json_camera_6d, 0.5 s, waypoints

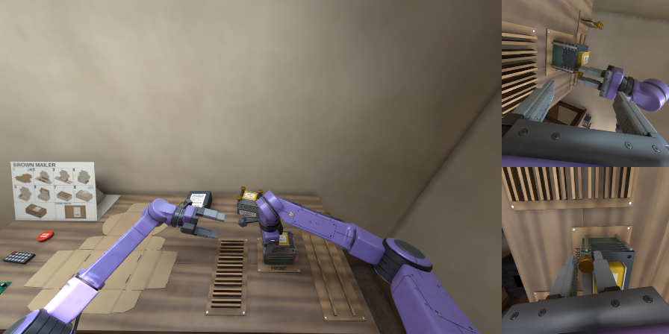R 60 292 636, 0 83 56, -15 -55 82, 28. L -121 216 625, 94 29 19, 34 -78 -52, 94. Base. Camera 1564, 0 -83 -56
{"right": {"position": [0.060, 0.292, 0.636], "rotation": [-0.989, 0.079, -0.126, -0.148, -0.551, 0.821], "gripper": 0.028}, "left": {"position": [-0.121, 0.216, 0.625], "rotation": [0.007, -0.556, 0.831, 0.344, -0.779, -0.524], "gripper": 0.094}, "base": [0.000, 0.000, 0.000]}

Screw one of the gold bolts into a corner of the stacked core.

{"right": {"position": [0.065, 0.291, 0.638], "rotation": [-0.999, -0.025, 0.045, 0.052, -0.547, 0.835], "gripper": 0.000}, "left": {"position": [-0.119, 0.216, 0.624], "rotation": [0.008, -0.556, 0.831, 0.344, -0.779, -0.525], "gripper": 0.094}, "base": [0.000, 0.000, 0.000]}
